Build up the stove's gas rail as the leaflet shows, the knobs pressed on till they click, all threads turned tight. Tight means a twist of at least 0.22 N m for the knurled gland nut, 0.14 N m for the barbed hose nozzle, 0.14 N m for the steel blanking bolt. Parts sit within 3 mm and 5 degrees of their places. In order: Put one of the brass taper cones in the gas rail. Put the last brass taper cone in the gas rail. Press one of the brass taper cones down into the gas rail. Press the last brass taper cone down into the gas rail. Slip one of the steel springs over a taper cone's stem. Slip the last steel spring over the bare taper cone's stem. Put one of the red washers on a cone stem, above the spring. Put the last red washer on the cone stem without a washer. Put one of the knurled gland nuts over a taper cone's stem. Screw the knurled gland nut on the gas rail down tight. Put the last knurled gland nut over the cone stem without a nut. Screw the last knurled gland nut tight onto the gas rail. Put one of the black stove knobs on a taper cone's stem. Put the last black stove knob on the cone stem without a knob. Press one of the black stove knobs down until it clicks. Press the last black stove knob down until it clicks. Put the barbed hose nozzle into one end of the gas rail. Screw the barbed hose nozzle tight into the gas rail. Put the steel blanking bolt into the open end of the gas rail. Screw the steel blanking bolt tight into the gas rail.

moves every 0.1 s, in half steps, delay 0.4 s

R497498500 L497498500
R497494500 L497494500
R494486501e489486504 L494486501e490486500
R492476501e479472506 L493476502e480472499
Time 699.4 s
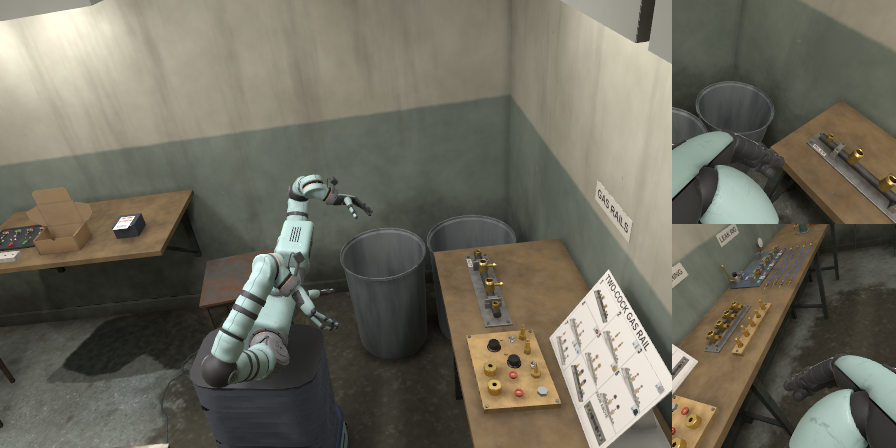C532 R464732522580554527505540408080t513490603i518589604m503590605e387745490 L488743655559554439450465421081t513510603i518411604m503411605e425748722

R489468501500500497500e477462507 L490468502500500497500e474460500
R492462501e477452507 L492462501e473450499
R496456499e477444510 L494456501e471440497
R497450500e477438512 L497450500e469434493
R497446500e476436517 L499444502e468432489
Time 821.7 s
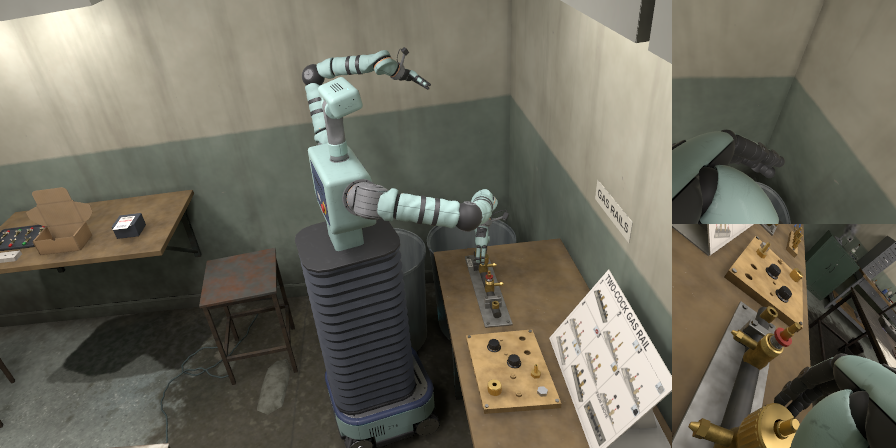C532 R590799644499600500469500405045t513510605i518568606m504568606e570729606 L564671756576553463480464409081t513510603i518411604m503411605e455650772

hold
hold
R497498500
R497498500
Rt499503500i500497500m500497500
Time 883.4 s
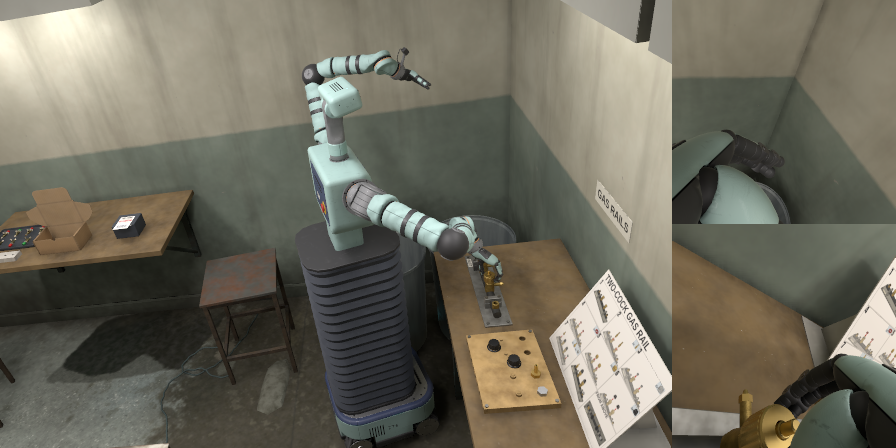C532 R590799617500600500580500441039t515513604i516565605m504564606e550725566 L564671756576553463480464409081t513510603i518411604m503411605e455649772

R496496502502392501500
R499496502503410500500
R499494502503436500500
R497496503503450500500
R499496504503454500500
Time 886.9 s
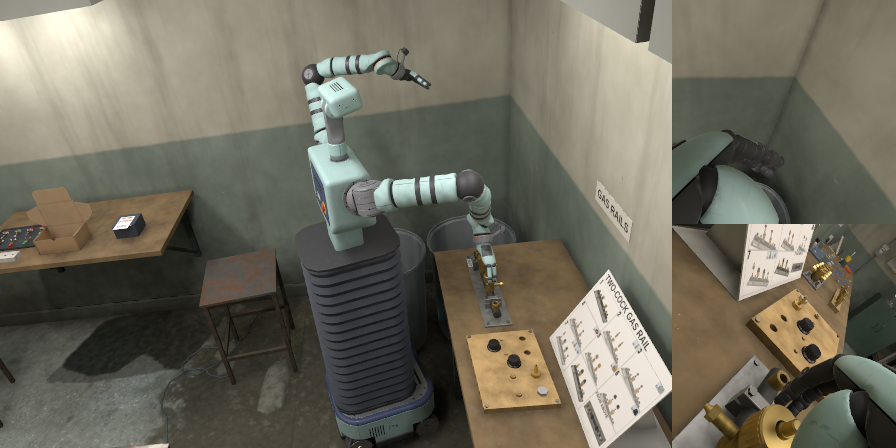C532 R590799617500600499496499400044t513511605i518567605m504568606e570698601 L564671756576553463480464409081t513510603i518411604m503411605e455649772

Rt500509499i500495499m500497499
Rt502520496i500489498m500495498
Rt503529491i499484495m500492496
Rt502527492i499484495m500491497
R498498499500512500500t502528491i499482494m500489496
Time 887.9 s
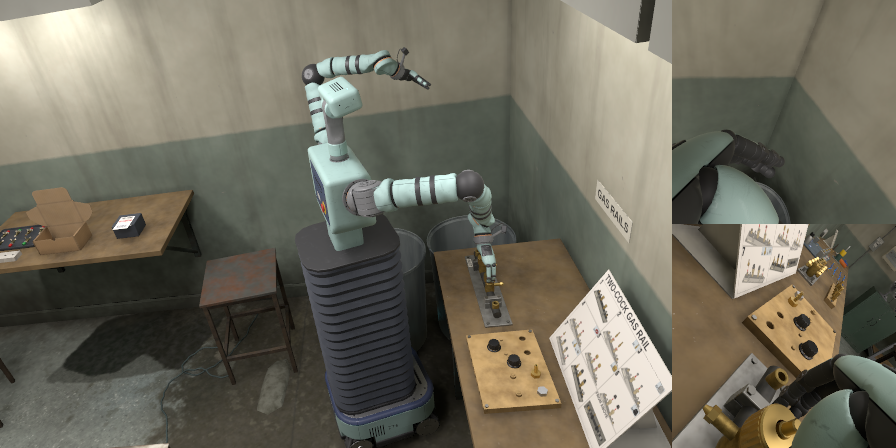C532 R590799617500600499488499401031t513517604i518560605m503560605e570698601 L564670756576553463480464409081t513510603i518411604m503411605e455649772

R497498500500608500500
R497498500500606500500
R497498500500606500500
R497498500501608498500
R497498500501608498500
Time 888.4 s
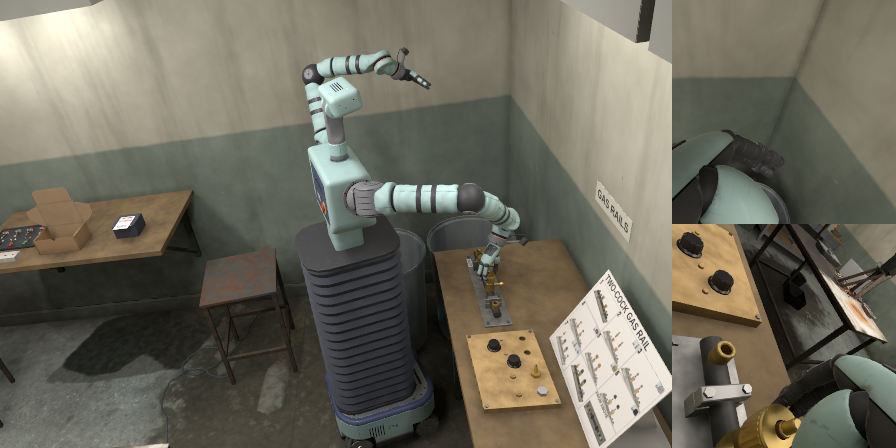C532 R589799617500600499413500450031t512516604i518560605m503560605e569706595 L564671756576553463480464409081t513510603i518411604m503411605e455649772

R497498500501606498500
R497498500500608500500e453498431
R499498502500608500500
R499498502501608498500t504528491
R499498502500608497500
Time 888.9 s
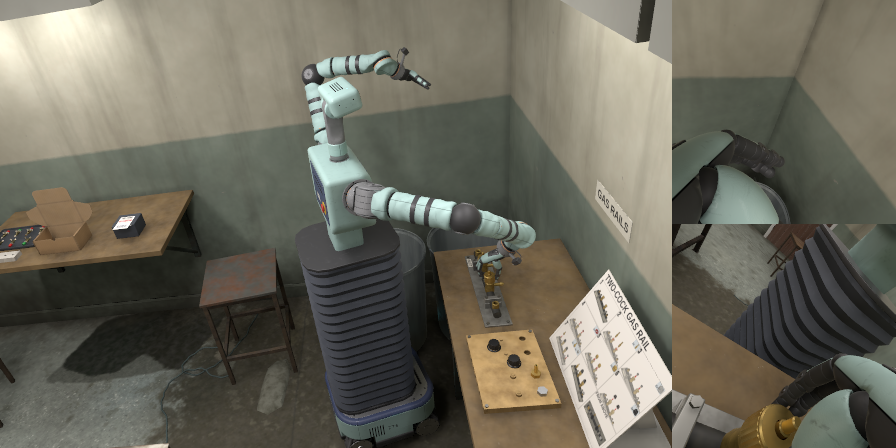C532 R589799617499600500413500549031t512516604i518560605m503560605e562713580 L564670756576553463480464409081t513510603i518411604m503411605e455649772

R499498502500604497500
R498498499501598498500
R499500502500590497500
R496500505501576498500
R496498505503564500500e550424562
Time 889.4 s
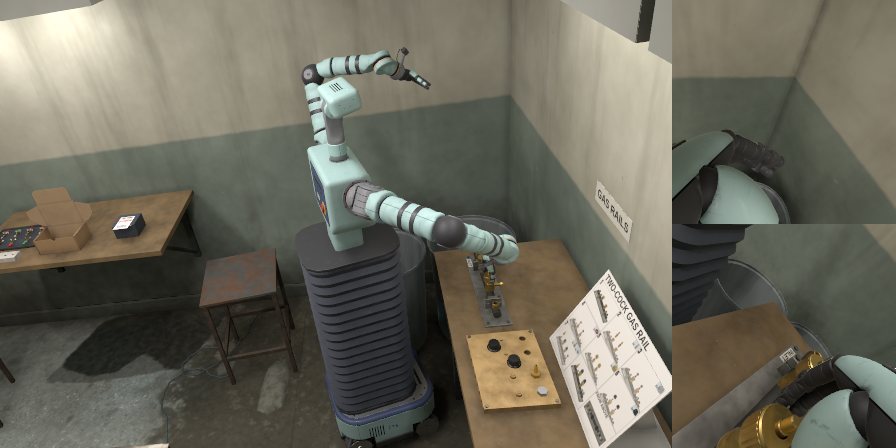C532 R589799617499600499497501600031t513517604i518560605m503560605e549711562 L564670756576553463480464409081t513510603i518411604m503411605e455649772

R499496502500558500500
R502496501497564497500e535464549
R502496501497582497500e521496528
R500496500497600500500e514520511
R498498499497606500500e512544502
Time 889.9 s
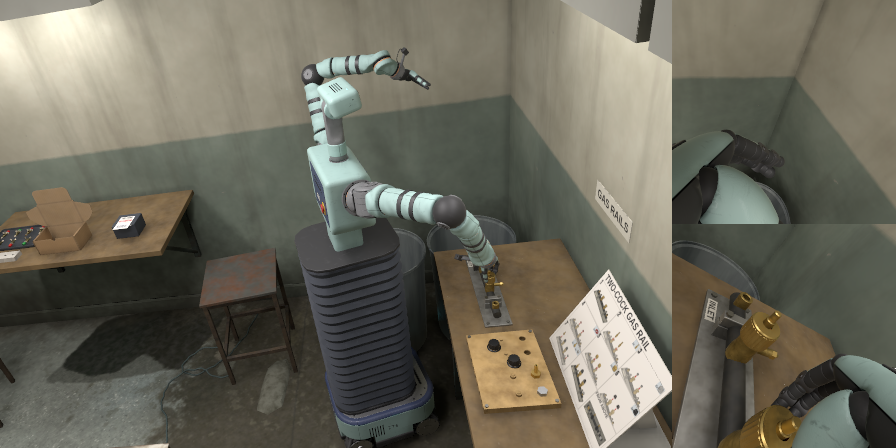C532 R589800617499600502567499575031t512516604i518559605m503559605e550696565 L564670755576553463480464409081t513510603i518411604m503411605e455649772

R498498499497606500500e511562499
R498498499497608500500e515568507
R496498499499596502500
R494498501500564500500
R496498502498536499500
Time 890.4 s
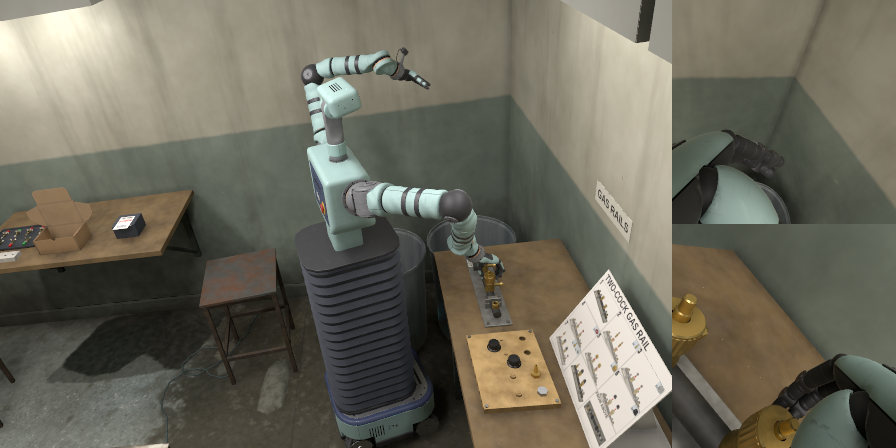C532 R590799617501600501600499496031t514515605i518559605m503558605e556697572 L563670756576553463480464409081t513510603i518411604m503411605e455649772

R497498500498524499500
R496498502500522500500e498530496
R495500506500522500500e475580467
R497498503500522500500e454616452
R498498496500514500500e463584470
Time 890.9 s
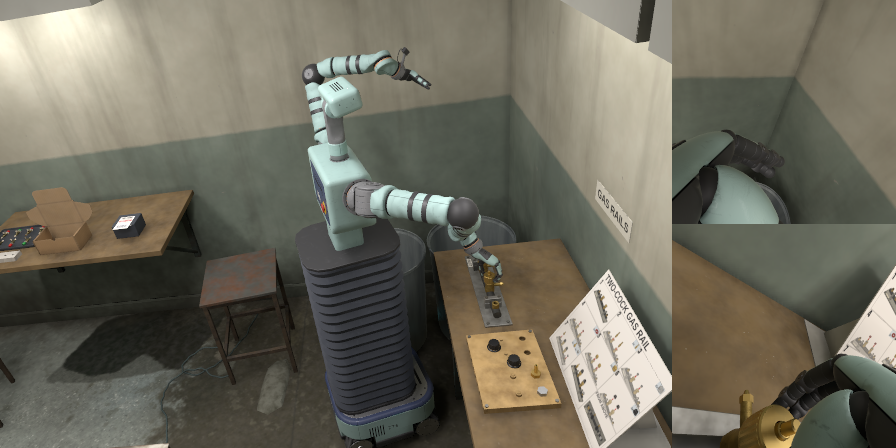C532 R590800617501600500577500436031t513515604i518559605m503559605e560707577 L564671756576553463480464409081t513510603i518411604m503411605e455649772

hold
hold
hold
R498498499
hold
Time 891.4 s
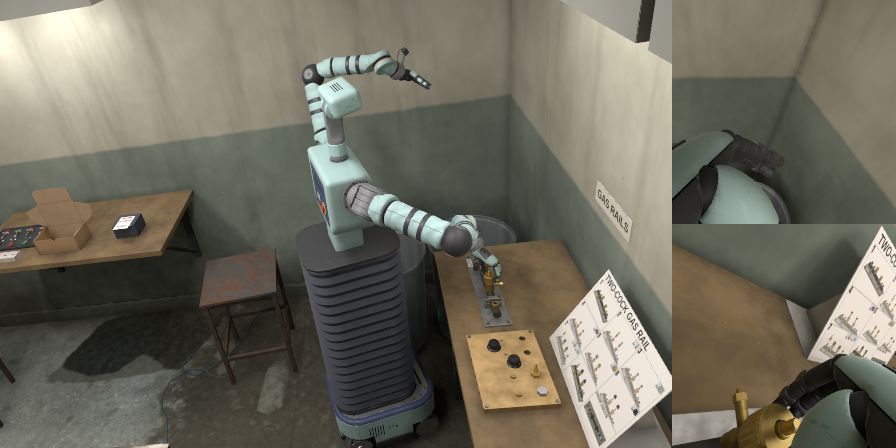C532 R590800617500600500565500424031t514516604i518560605m503559605e554725570 L564670756576553463480464409081t513510603i518411604m503411605e455649772

Rt501515497i499491498m500495499
Rt499500500i500500501m500500501
R497496500500498500500t500499500i500501500m500501500
R497498500500494500500t500499500i500501500m500502500
R498498499500478500500t500499499i500502499m500502499
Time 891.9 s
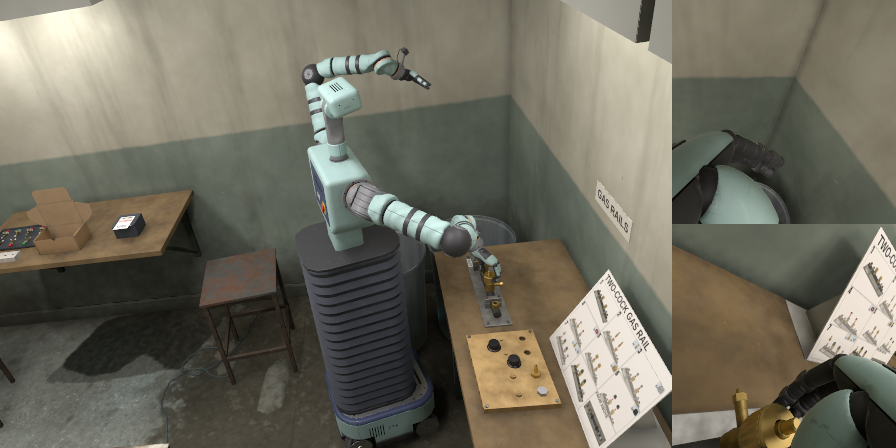C532 R590800617500600500565500424031t514516604i518560605m503559606e554725570 L564670756576553463480464409081t513510603i518411604m503411605e455649772

R498498499500454500500t500498500i500502500m500503500
R497498500500428500500t499494500i500507500m500507500
R497496500503406500500i500505500
R497496500503394500500t499498500
R497496500500390500500
R497496500500390500500t499502500e469450475
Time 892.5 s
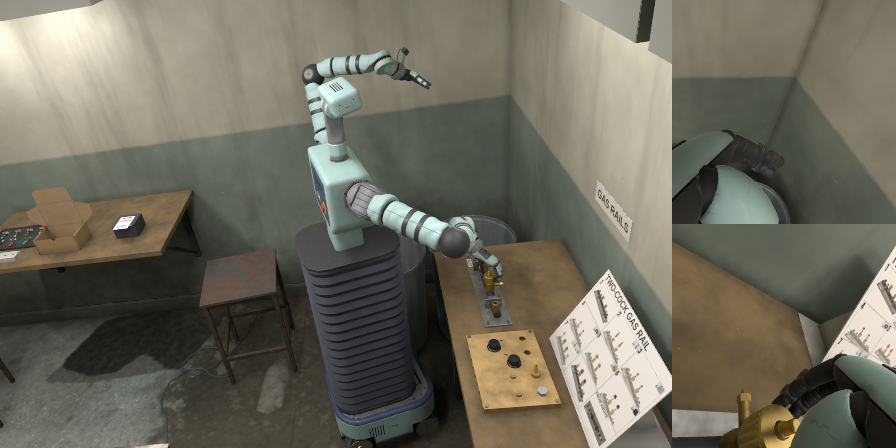C532 R590800617500600500578500438037t514513604i518563605m503562606e551724567 L564671756576553463480464409081t513510603i518411604m503411605e455649772

R496498502502390501500
R496498502503402500500
R499496502503426500500
R499496504503442500500
R500496503503448500500
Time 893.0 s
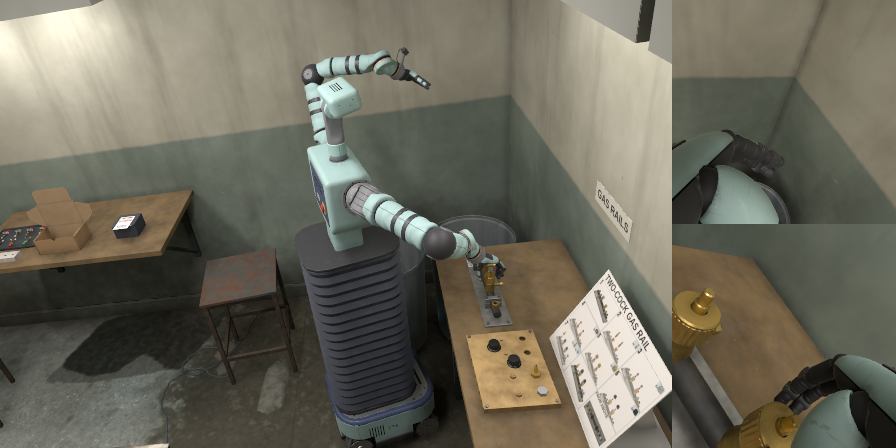C532 R589800617500600499596501528046t513509604i518568605m503568606e540713556 L564670756576553463480464409081t513510603i518411604m503411605e455649772

R503494500501444498500e575424589
R504490498500426497500e559454579
R496494499497410500500e545490559
R493498497496400502500e536514545
R493500497497394503500e531532535
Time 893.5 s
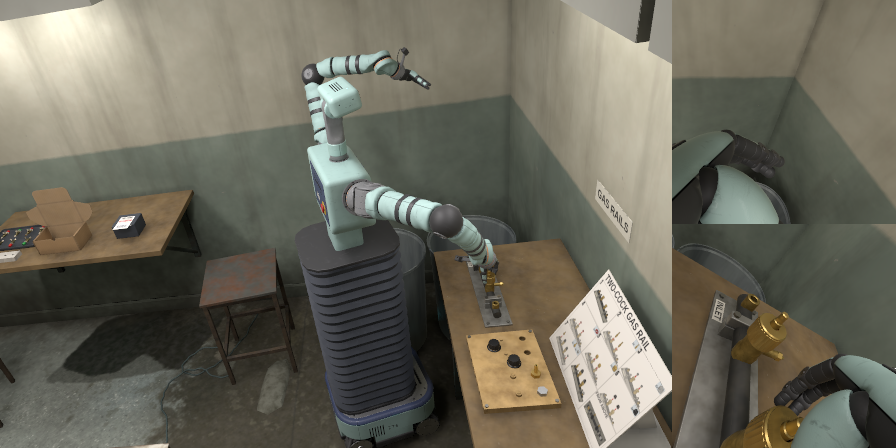C532 R589800618500600502554499584045t513510605i518568605m503569606e549698564 L564670756576553463480464409081t513510603i518411604m503411605e455649772

R494498498499392502500e527542530
R497500497497392500500e524548527 Le500502500
R498500499498392499500e523548532
R499498502500392500500e526536544
R497498503499392502500
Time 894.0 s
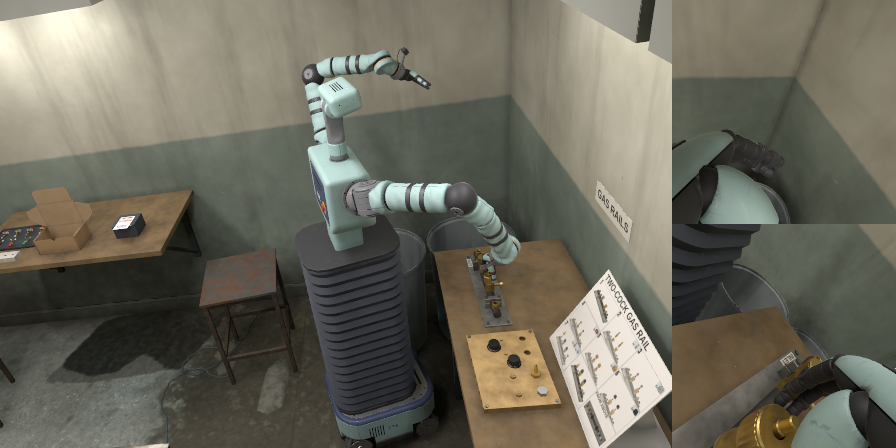C532 R589799617500600501472499596045t513510605i518568605m503569606e561696579 L564670756576553463480464409081t513510603i518411604m503411605e455649772

R497498503500392500500e523506557
R496498502500392500500
R496500502500390500500e515496545
R497500503500390500500
R497500503500390500500e506484528
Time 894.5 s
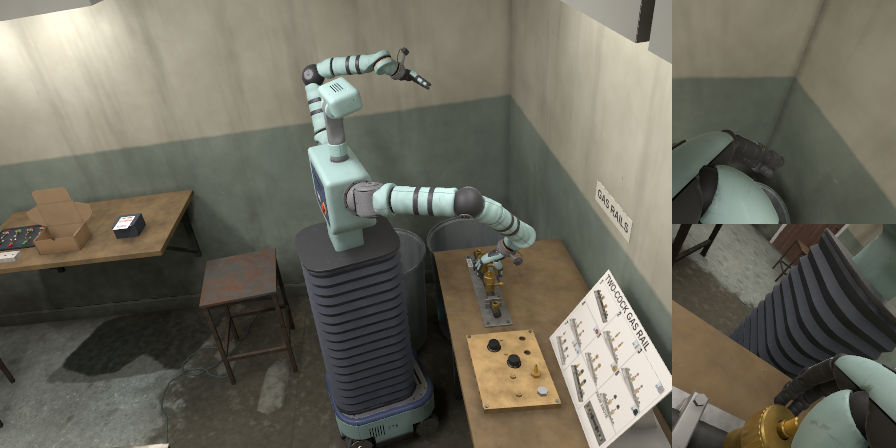C532 R589799616499600500403499526045t513510605i518568605m503569606e567705590 L564670756576553463480464409081t513510603i518411604m503411605e455650772

R499500502500390500500
R499498502501394498500e499482507
R497496503501408498500
R497498503500428500500e498494490
R497500500500460500500
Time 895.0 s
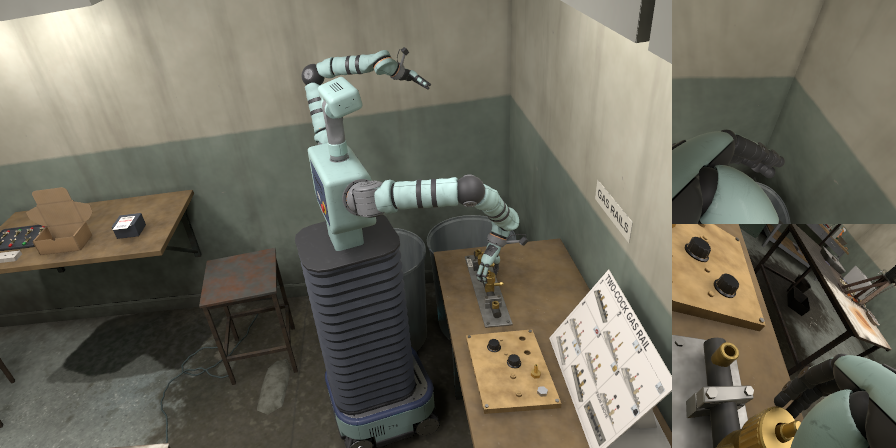C532 R589799616499600499429499430045t513510605i518568605m503569606e570702601 L564670756576553463480464409081t513510603i518411604m503411605e455649772

hold
hold
hold
Rt500503500i500497500m500496499
Rt500505500i500495500m500494499
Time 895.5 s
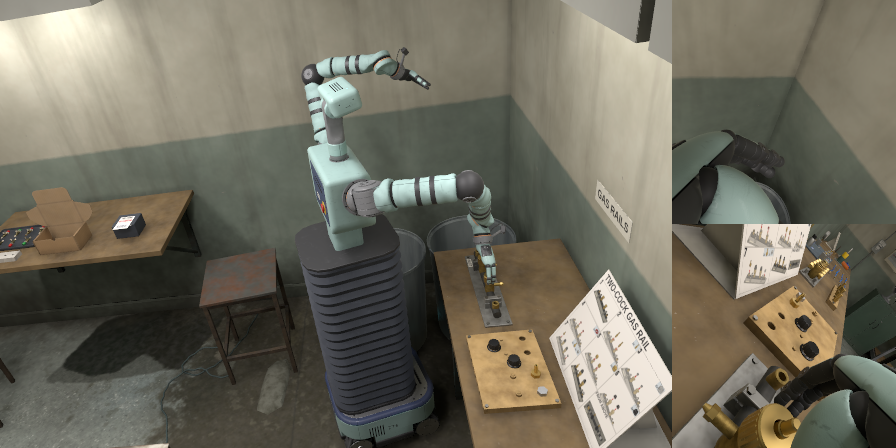C532 R589799617500600500496500400045t513510605i518568605m503569606e570699600 L564670756576553463480464409081t513510603i518411604m503411605e455649772

Ri500495500
Rt500505500i500495500m500495500
Rt500499500i500495500m500495500
Rt500499500i500495500
Rt500501500i500499500m501500500
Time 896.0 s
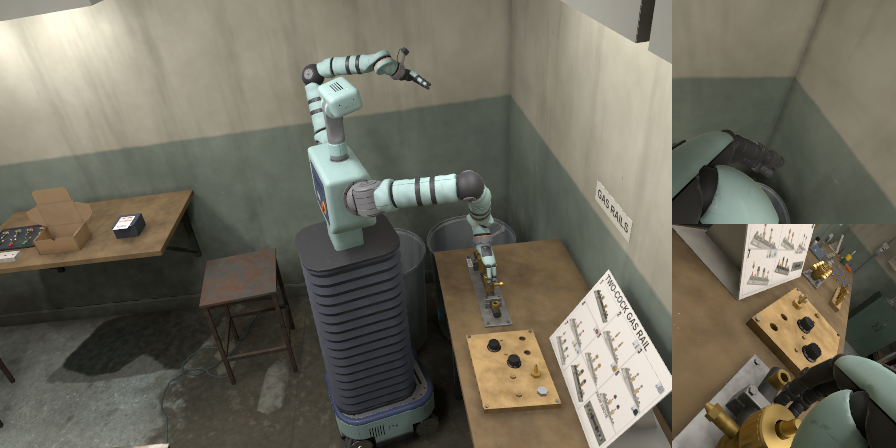C532 R590800617500600500496500400040t513512605i518566605m503565605e570699600 L564671756576553463480464409081t513510603i518411604m503411605e455649772

Rt501513498i499494498m501498499
Rt502523495i499488497m501495499
Rt502529491i499483495m500492497
R498496499500504500500t502527492
R498496499500530500500t502527492i499481495m500490497
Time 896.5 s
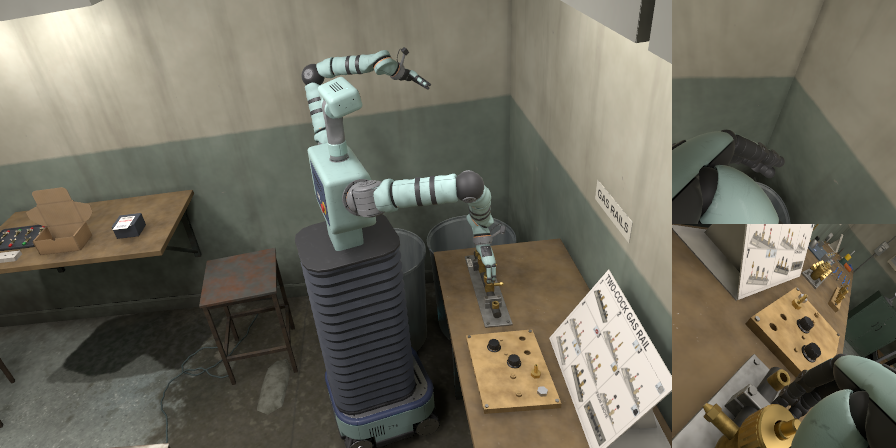C532 R589800616500600500495500400035t513513605i518561606m503561605e570699600 L564670756576553463480464409081t513510603i518411604m503411605e455649772

R497496497500562500500
R497496497500586500500
R497498497500602500500
R496498499500608500500
R496498499500608500500
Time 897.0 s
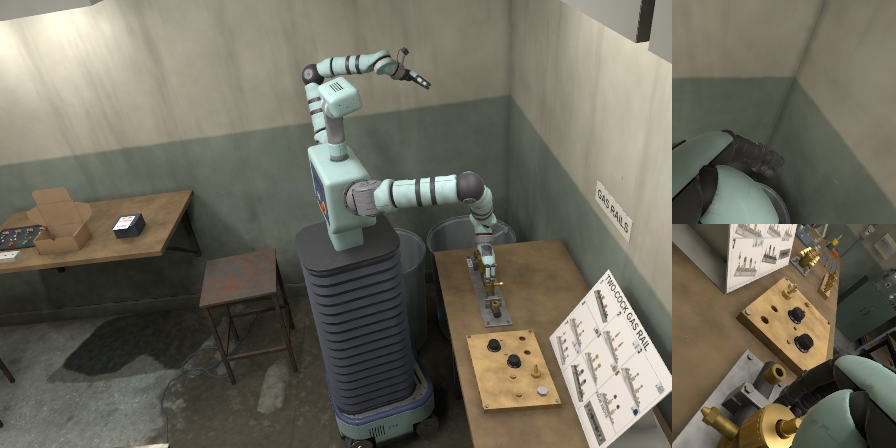C532 R590800617500600500479500402031t513516604i518560605m503560605e570700600 L564670756576553463480464409081t513510603i518411604m503411605e455649772

R497498500500608500500
R497498500501606498500
R497498500501606498500
R497498500500608500500
R497498500500608500500
